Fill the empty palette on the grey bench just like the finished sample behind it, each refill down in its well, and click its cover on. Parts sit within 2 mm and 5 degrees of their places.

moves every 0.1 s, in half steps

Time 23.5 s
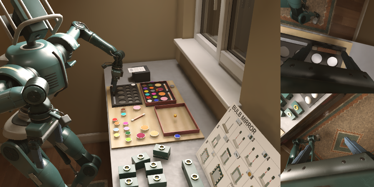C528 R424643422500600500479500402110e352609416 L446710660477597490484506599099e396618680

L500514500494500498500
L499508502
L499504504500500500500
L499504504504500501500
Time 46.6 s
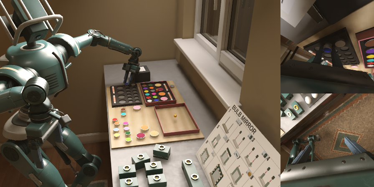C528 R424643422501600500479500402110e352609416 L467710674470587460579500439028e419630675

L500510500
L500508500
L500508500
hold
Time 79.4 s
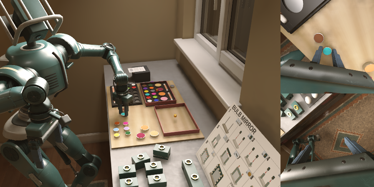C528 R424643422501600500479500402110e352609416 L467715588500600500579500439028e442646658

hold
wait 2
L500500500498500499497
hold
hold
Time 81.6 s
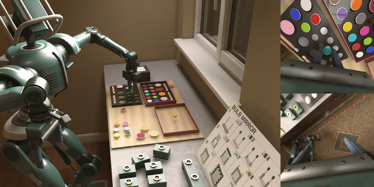C528 R424643422501600500479500402110e352609416 L479705644500600500579500439028e416626677

L515500568
L510502550
L506508528
L502514508
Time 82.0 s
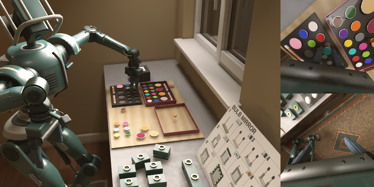C528 R424643422501600500479500402110e352609416 L481706655500600500579500439028e414625677

L500514500
L501508498
hold
hold
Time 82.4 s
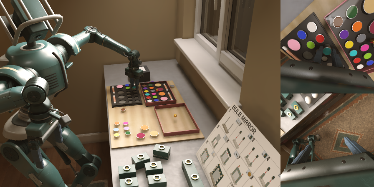C528 R424643422500600500479500402110e352609416 L481708655500600500579500439028e415625677

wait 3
L499508502
L499514502
L500516500
L500514500
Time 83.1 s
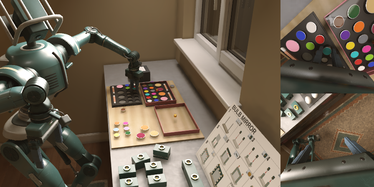C528 R424643422500600500479500402110e352609416 L481710655500600500579500439028e415626677

L500512500
L500510500
L500508500
L500506500
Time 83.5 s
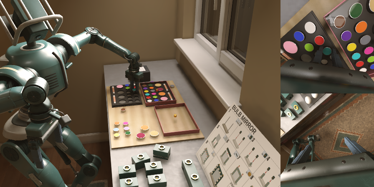C528 R424643422501600500479500402110e352609416 L481713655500600500579500439028e416627677

hold
hold
hold
L500498500500500500509
hold
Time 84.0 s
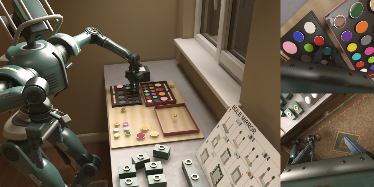C528 R424643422501600500479500402110e352609416 L481713655500600500579500439028e416627676

L500498500
L500494500
L500482500
L499472494
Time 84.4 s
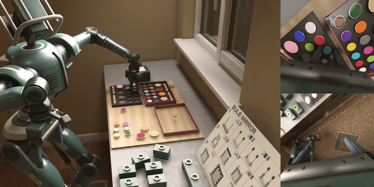C528 R424643422500600500479500402110e352609416 L481711655500600500579500439037e415626677

L497474472
L494480448500500500503
L491486422
L490492402
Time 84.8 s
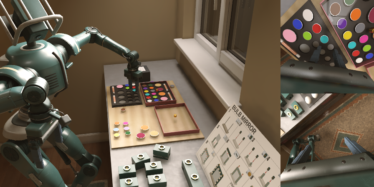C528 R424643422501600500479500402110e352609416 L480707647500600500579500439040e416626676

L489498397
L489500397e543522483
L489500397e549522477
L489500397
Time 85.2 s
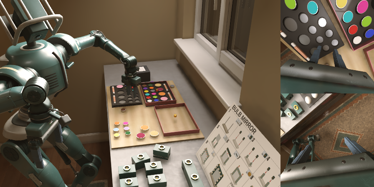C528 R424643422500600500479500402110e352608416 L478706622500600500579500439040e425632672

L487500396
L489500397
L490500400
L489500397
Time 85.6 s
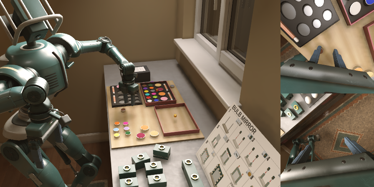C528 R424643422500600500479500402110e352608416 L475706602500600500579500439040e438640663

L489500397
L488500399e560528432
L490500407e554520433
L491500415
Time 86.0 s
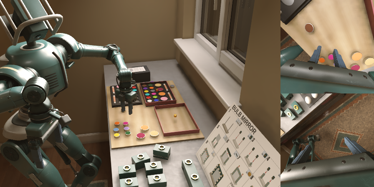C528 R424643422501600500479500402110e352608416 L472706576500600500579500439040e451646648

L492500432
L495502449
L498508474
L498514492
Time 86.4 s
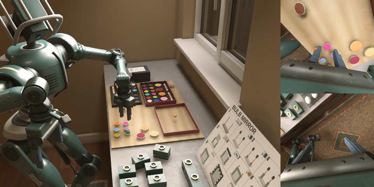C528 R424643422500600500479500402110e352609416 L471707565500600500579500439040e456649639

L500514500
L500508500
L500504500
hold
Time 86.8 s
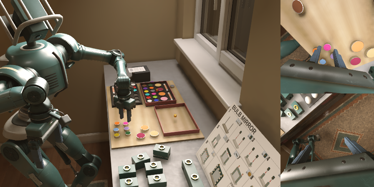C528 R424643422501600500479500402110e352609416 L471709565499600500579500439040e456650639

hold
hold
hold
L500512500
L499522502
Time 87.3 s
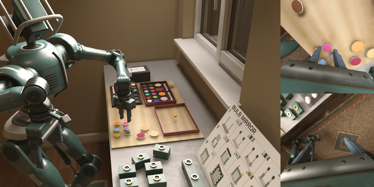C528 R424643422501600500479500402110e352609416 L471710565500600500579500439040e456651639

L499526502
L500524500
L501518498
L500512500
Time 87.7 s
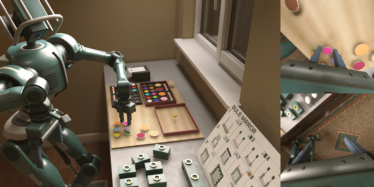C528 R424643422501600500479500402110e352609416 L471715565500600500579500439040e455653638

hold
hold
L500500500501500498486
hold
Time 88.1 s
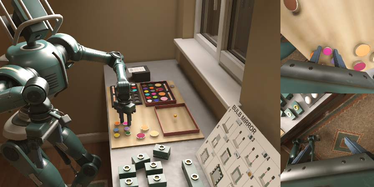C528 R424643422501600500479500402110e352609416 L471715565500600500579500439035e455653638

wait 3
L500500500500500500497
hold
hold
L500488500
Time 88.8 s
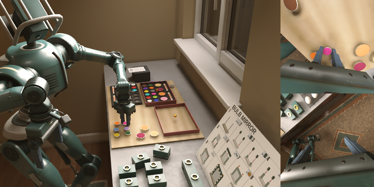C528 R424643422501600500479500402110e352609416 L471715565500600500579500439028e455653638

L500478500
L500472500
L499472504
L501472524
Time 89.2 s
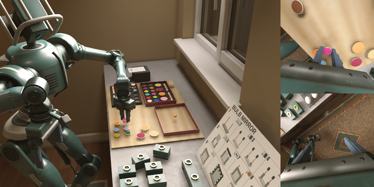C528 R424643422500600500479500402110e352609416 L471709566500600500579500439028e456651639

L501474549
L501480575
L499488593
L499496600
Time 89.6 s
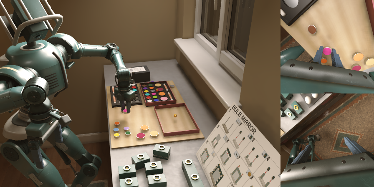C528 R424643422501600500479500402110e352609416 L471705584501600500579500439028e448645652

L499500603
L499500603
L500500601
L500500601
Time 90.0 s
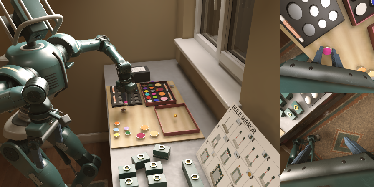C528 R424643422501600500479500402110e352609416 L471705606501600500579500439028e433637667

L499500603
L500500601
L499500603501500503500
L499500603
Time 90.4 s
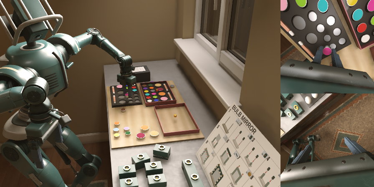C528 R424643422501600500479500402110e352609416 L471705629500600500579500439028e419628676

L500500598
L500500591
L501500582
L501500568
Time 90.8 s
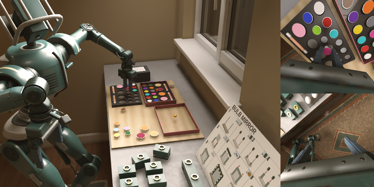C528 R424643422501600500479500402110e352609416 L471705647500600500579500439028e409621678

L500502550
L498508528
L500514507
L500514500
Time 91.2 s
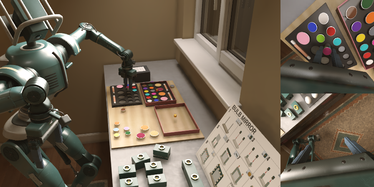C528 R424643422501600500479500402110e352609416 L471707654500600501579500439028e408620679

hold
L501504498
L501502498
hold
hold
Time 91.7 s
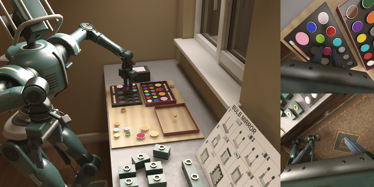C528 R424643422501600500479500402110e352609416 L471708654500600501579501439028e408621679

L500500500498500499500
hold
hold
hold
L500506500
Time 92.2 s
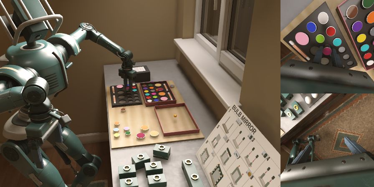C528 R424643422501600500479500402110e352609416 L471708654500600500579500439028e408620679

L500514500
L500516500
L500514500
L500512500
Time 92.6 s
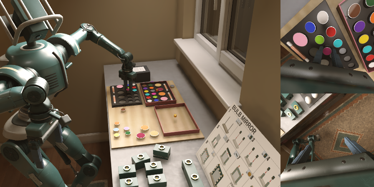C528 R424643422501600500479500402110e352609416 L471711654500600500579500439028e409621678

L499510502
L500508500
L500506500
hold
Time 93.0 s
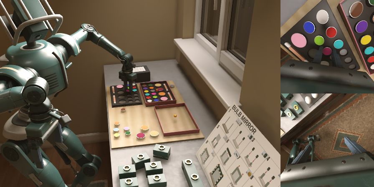C528 R424643422501600500479500402110e352609416 L471713654500600500579500439028e410622678

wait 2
L500500500500500500509
L500498500
hold
L500494500
L500482500
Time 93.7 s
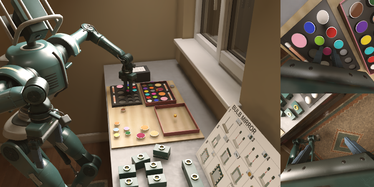C528 R424643422501600500479500402110e352609416 L471713654500600500579500439028e410622678

L501470496500500500529
L506472473
L515478448
L520488422
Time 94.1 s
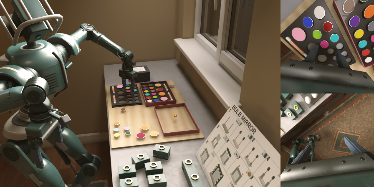C528 R424643422501600500479500402110e352609416 L473707648500600500579500439057e410622678

L524494406
L526498400
L527498401e569538471
L527500398
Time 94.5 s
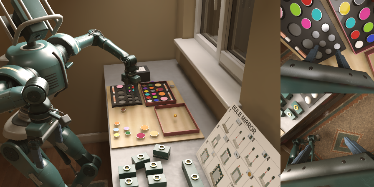C528 R424643422500600500479500402110e352609416 L478706626500600500579500439057e423631674

L528500399
L526502400
L527500401
L526500400
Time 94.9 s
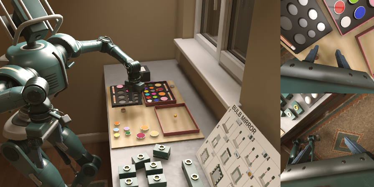C528 R424643422501600500479500402110e352609416 L484706604500600500579500439057e439639663

L526500400
L526500400
L526500400
L526500400501500498500
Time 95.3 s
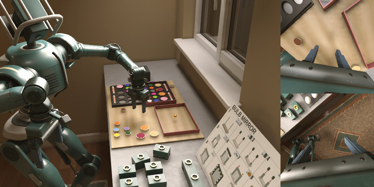C528 R424643422501600500479500402110e352609416 L489706581499600500579500439057e453645647

L526500400
L523500407
L521500418
L517500434
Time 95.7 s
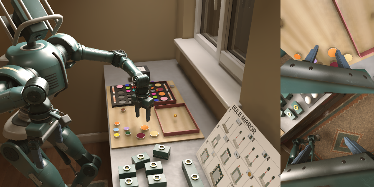C528 R424643422500600500479500402110e352609416 L494706563500600501579501439057e462648629

L513502451
L509508472
L504514491
L500514500
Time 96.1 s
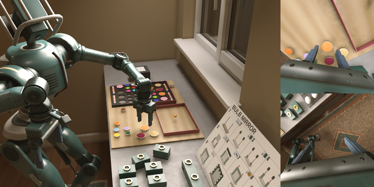C528 R424643422500600500479500402110e352609416 L496708554500600501579500439057e464649622

hold
L499504502
L499502502
hold
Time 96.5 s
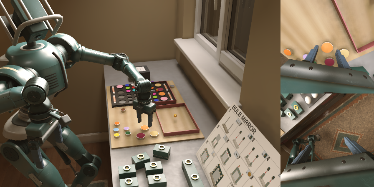C528 R424643422501600500479500402110e352609416 L496709554500600500579500439057e463650622

hold
hold
L500512500
L499522502
L497526501
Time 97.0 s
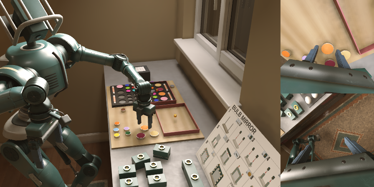C528 R424643422501600500479500402110e352609416 L496712554500600500579500439057e463651622

L500522500
L500516500
L500510500500500500484
hold
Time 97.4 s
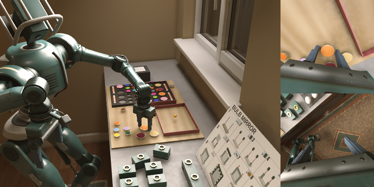C528 R424643422501600500479500402110e352609416 L496715554500600500579500439049e463652621

L500502500
hold
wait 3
L500482500
L498462503
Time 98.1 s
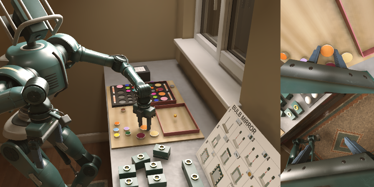C528 R424643422500600500479500402110e352609416 L496714555500600500579500439043e463651622

L492456523
L482462548
L472474575
L464486594
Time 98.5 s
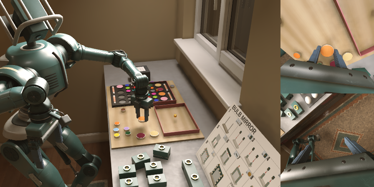C528 R424643422500600500479500402110e352609416 L492706564501600500579500439043e460648633

L462496602
L462498602
L462500602
L462500602
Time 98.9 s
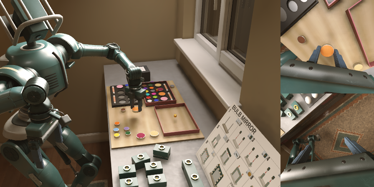C528 R424643422501600500479501402110e352609416 L485705584501600500579499439043e448644653

L460502603
L462500602
L460500603
L462500602499500502500
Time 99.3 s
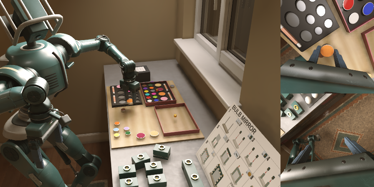C528 R424643422501600500479500402110e352609416 L475705610501600500579499439043e431636669

L462500602
L461500599
L460500603
L463500600
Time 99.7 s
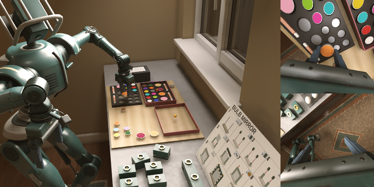C528 R424643422501600500479500402110e352609416 L467705632500600500579499439043e413624678

L464500594
L468500582
L475500567e455476503
L481502550
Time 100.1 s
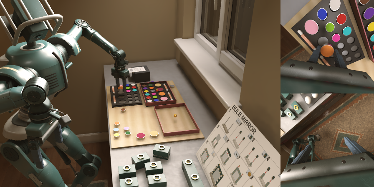C528 R424643422501600500479500402110e352609416 L460705651501600500579499439043e400615679

L491508528
L496514509
L500512500
L501508498
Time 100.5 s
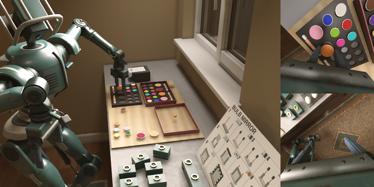C528 R424643422500600500479500402110e352609416 L459707654500600500579500439043e398614679

L500504500
hold
hold
hold
hold
